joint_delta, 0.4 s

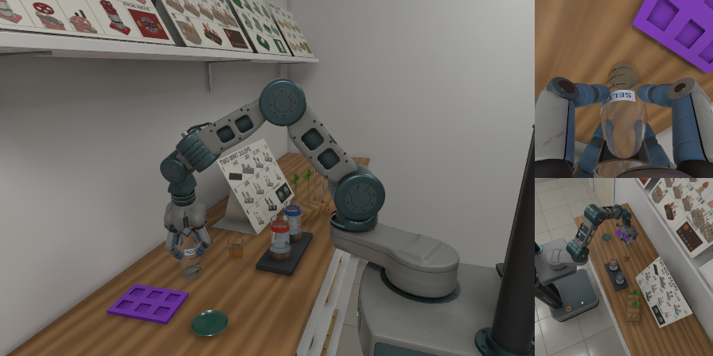R joints 25 -44 31 97 22 45 13, 646 -23 100, 15 -23 -96, 97 -17 19, 53, tips 0 -37 156, 37 0 157, 0 35 157, -34 0 157. Torso joints 582. Base. Camera 148 696 564, 32 -90 -31, -94 -33 -2

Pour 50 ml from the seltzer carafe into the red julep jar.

R500500501500499499500520t500489500i511500500m500513500r487500500 B500500500
